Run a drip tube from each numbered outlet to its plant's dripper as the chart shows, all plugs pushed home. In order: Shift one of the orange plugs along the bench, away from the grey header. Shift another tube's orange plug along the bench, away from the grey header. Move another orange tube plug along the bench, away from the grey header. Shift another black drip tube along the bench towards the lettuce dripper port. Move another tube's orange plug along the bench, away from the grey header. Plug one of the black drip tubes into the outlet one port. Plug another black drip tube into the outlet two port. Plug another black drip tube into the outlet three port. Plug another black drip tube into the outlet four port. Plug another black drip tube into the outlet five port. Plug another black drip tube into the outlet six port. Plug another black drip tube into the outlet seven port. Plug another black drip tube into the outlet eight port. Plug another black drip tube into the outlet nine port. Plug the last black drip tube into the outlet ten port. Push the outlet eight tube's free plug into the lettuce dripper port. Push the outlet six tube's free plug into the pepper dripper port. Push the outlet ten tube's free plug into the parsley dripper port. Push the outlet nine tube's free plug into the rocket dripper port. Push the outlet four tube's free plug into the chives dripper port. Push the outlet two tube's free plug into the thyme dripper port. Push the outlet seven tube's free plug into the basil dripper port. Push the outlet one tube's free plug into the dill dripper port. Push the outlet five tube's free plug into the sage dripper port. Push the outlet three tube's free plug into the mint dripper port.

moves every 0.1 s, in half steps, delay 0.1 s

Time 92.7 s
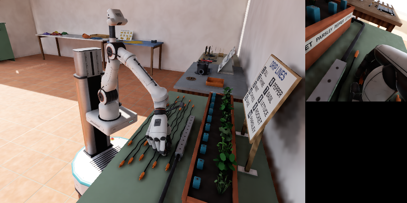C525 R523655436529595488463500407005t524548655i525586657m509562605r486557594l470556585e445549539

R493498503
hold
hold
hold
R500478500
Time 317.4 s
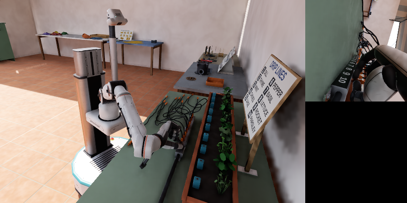C525 R542642440588543521480493598000t521555654i530580659m509564589r486561579l469559572e454593487

R504516503500526500500
R503518505498532502500
R502520502498520502500
R500520500498494502500
R499518496500480500500
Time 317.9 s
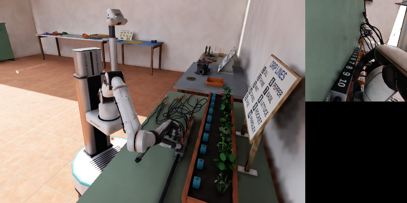C525 R542642440590543508494493600000t521554655i530579658m509564589r486561579l469559572e451583492

R498514498500482500500
R498512500500490502500
hold
hold
R498508500498498500500
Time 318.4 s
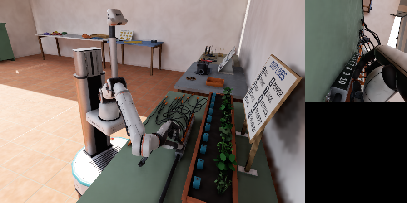C525 R542642440589543516486492599000t522554654i530579658m509564589r486561579l469559572e453589489

R498504500
hold
hold
R498502500t502507497i498490495
R498500500t499500500i500499500
R500490502496500499500t500499500i500501500
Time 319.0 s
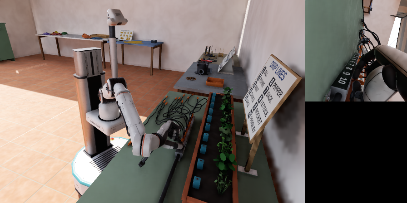C525 R542642440589544516485493599000t521554655i529579659m509564589r486561579l469559572e453589489

R502480502494500501500t501498500i502502500
R504474503494500501500t501497500i501503500
R504474501494500501500t500496500i501503500
R502476502494500501500t501496500i498505499m500498506r500498505l501498504
R502476502494500501500i496504498m500497510l500498505
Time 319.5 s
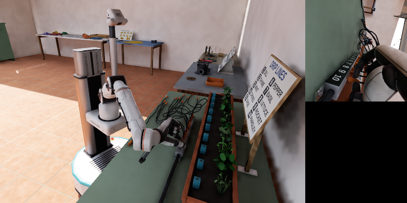C525 R542638440588545514485497599001t522551655i531582659m509564589r486561579l469559572e452586491

Rt502499500i497502499m500498512r500497510l501498508
Ri497500499m500500509r500499506l501498506
Rm500501506r500500505l500500504
Rm500500504r500500503l500500502
Ri499500500r500500503l501500503
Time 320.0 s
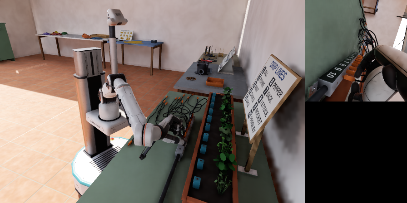C525 R543635440588545513485500599004t524549655i526585657m509562603r486558589l469556581e452584492

Rt501505500i500495500r500499504l501499503
hold
Ri500495500
Rt500503500i501495500
Rt500503500i501495500
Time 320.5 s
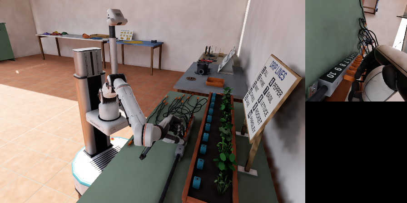C525 R543635440588545513485500599000t525553655i526581657m509561605r486557594l470555585e452584492

Rt500503500i500499500
Rt500499500
Rt500504498i500494497m500500499r500500499l501500499
Rt501509495i502488494m500500496r500500496l501501496
Rt502514492i503484491m500500495
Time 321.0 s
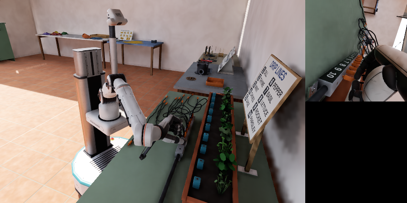C525 R543635440588545513485500599000t525555655i526578657m509561605r486557594l470555584e452584492

Rt502515492m500500495r500500496l501501496
Rm500500495r500500496l501501496
Rm500500496r500500496
Ri503484491m500500496r500501496l500501497
Rm500500496r500501496l500501497
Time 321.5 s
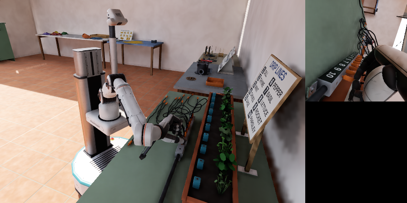C525 R543635440588545513485500599000t524556654i526578658m510562597r486557587l470557578e452584492

Rm500500496r500501496l500501497
Rm500500496r499501496l500501497
hold
R496502499500502500500m500501497r499502498l500501498
R492508500500510500500
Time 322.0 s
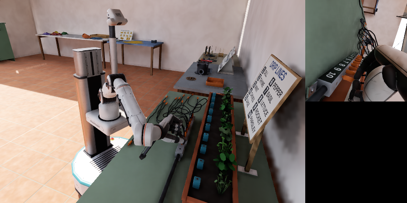C525 R543635440588545513485500599000t524557654i526578658m510562591r486559581l469559574e452584492

R492512498498506500500m500502498r500502498
R495514497498486502500
R497516493500474502500i504484490
R499516494500474500500
R501516496500480500500
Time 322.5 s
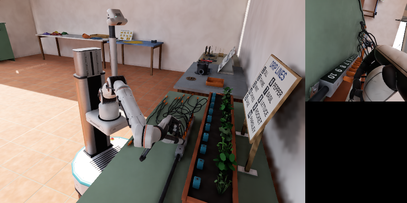C525 R541636439587545518480500598000t524558653i526578658m510564588r486561579l469559572e453589489

R502516498500496500500
R504516501500512500500
R504514503498522500500
R503512505498528502500
R501510504498524502500t504510495i503486492
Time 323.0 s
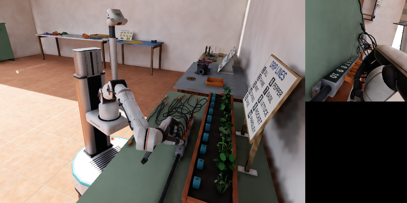C525 R542637440588545518480499598000t522559653i526577657m510564588r486561579l469559572e453589489

R500510500498502500500t503507497i502489494m500500502r500500501l501500501
R499510494498484500500t503504499i501492496m499499503r500500502l501499502
R501504494498490500500t502501500i500495498m499499505r500499504l501498503
R502498498500500500500m500499506r500498505l501498504
R501492504500504498500m500499506r500498505l501499504
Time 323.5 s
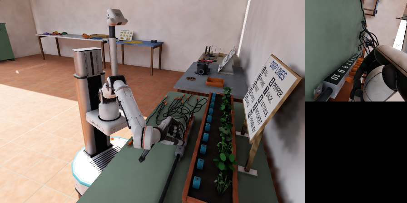C525 R541638439588546514484499599000t523558653i527575656m509563592r486560583l469558575e452586490

Rt502503499i501496498
Ri501496498
Rt502504499i501495498
Rt502505498i501494497m500501500r500501499
Rm500501499
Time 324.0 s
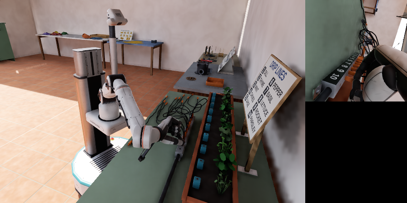C525 R542637439588545513486499599000t524558653i527574656m509562597r486558587l470557578e452585491

Rt501500500i500499499m500500496r500501496l500501497
Rt501499500m500501497r499501497
Ri500500499m500500499r499500499l500500499
Rm500500501l501499501
R500500502m500500502r500499502l501499502
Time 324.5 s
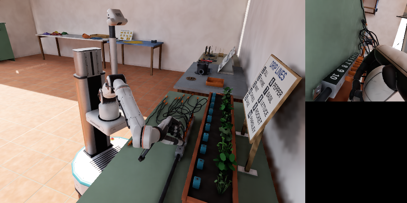C525 R542637439588545513486499599000t524556654i527574656m509563594r486559583l469558575e452585491

R497502504500508500500i500499500m500500502
R497506505500510500500
R498506502498494500500
R498508498498478500500
R501508496500474500500
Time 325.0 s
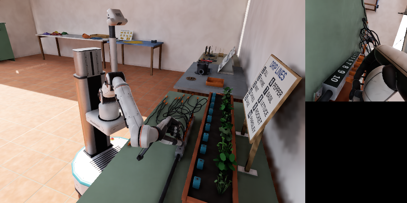C525 R541638439588545512487500599000t524556653i527575656m509562596r486558586l470557577e451583492

R502502500502484500500
R503496505500504500500
R501490506500520500500
R499490506500516500500
R500496502500506500500
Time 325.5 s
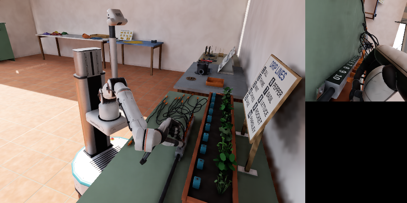C525 R541638440588545515484499599000t524556653i527574656m509562596r486558586l470557577e452585491

hold
hold
Rm500500501
Rt501498500i500502500m500500503r500500503l501500502
Rt500494501i499508501m500499507r500501504l501498504
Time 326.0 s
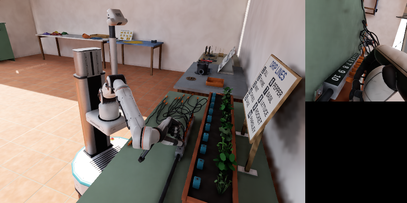C525 R541638439588545514485499599000t524556653i527575656m509562597r486558586l470557577e452585491

Rt500492501i498511501m499500508r500501505l501497504
Rm500499505r500500503l500498504
Rm500500503r500500503
Ri500501500m500500501r500499502l500501502
Rr500499502
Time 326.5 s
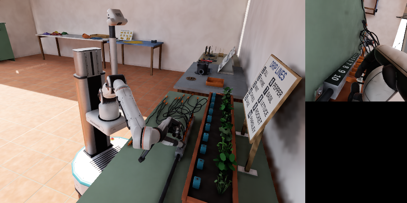C525 R541638439588545514485499599004t524548654i525585657m509561605r486559591l470554583e452585491

R500496502l501501501
R500490502r500499501
R504484503
R511486504
R515492507
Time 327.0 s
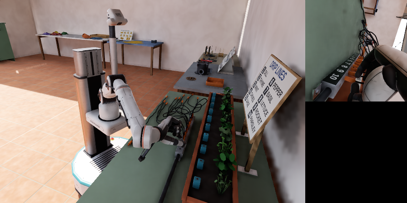C525 R542637439588545514485499599004t524548654i525586657m509562605r486557593l470555584e452585491

hold
hold
R498498500
hold
hold
